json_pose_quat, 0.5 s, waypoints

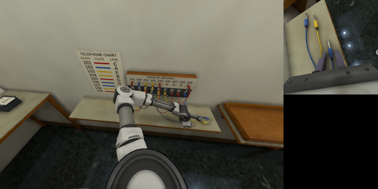R 633 -315 19, 12 -52 -85, -98 9 -19, 27. Base. Camera 250 9 688, 70 7 -71, 10 -99 0
{"arm": {"position": [0.633, -0.315, 0.019], "rotation": [0.128, 0.631, -0.726, 0.244], "gripper": 0.027}, "base": [0.000, 0.000, 0.000]}

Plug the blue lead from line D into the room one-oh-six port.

{"arm": {"position": [0.633, -0.315, 0.023], "rotation": [0.125, 0.631, -0.726, 0.244], "gripper": 0.000}}
